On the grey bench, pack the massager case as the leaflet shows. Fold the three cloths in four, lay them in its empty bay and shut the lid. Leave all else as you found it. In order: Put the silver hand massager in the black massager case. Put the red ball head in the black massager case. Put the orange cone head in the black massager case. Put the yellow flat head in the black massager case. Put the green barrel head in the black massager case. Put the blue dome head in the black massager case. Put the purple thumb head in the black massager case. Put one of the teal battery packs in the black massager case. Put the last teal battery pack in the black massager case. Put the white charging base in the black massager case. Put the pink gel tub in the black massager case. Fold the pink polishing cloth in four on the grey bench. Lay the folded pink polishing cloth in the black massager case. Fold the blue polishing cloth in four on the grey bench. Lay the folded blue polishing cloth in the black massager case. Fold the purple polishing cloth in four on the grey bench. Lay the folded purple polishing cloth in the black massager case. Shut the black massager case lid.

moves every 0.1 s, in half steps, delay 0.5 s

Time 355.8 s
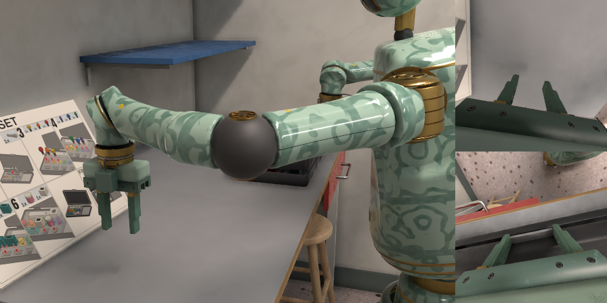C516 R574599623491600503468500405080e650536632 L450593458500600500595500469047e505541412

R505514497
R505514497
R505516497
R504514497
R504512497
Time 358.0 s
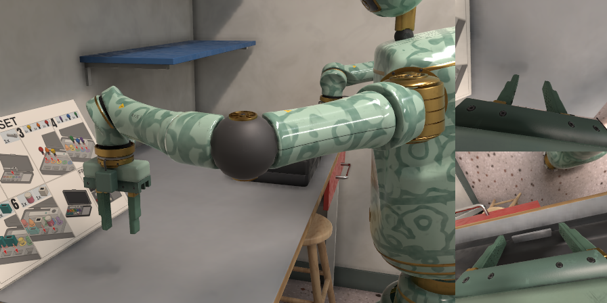C516 R575597622493600502469500405106e651535631 L450593458500600500595500468047e505541412

R490444522
R495468513
hold
R500498500
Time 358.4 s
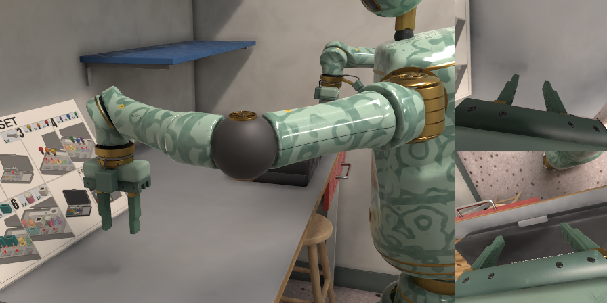C516 R574580624493600502469500405110e649535632 L450593458500600500595500468047e505542412

hold
hold
hold
hold
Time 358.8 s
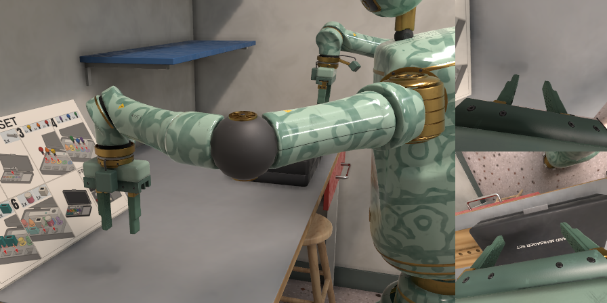C516 R573570628493600502469500405110e646534633 L450593458500600500595500468047e505541412

hold
hold
hold
hold
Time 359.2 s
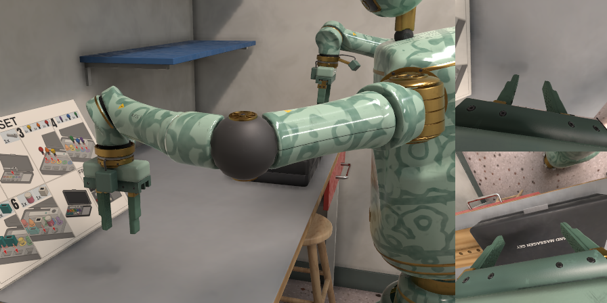C516 R573570628493600502469500405110e646534634 L450593458500600500595500468047e505541412

hold
hold
hold
hold
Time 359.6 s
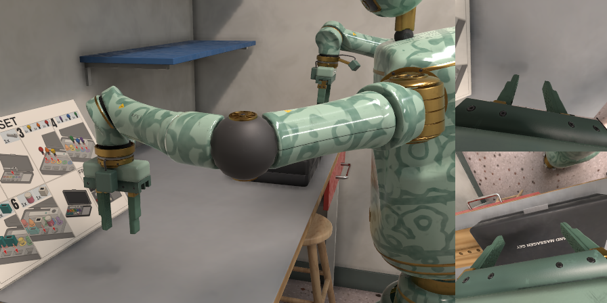C516 R573570628493600502469500405110e646534634 L450593458500600500595500468047e505541412

done
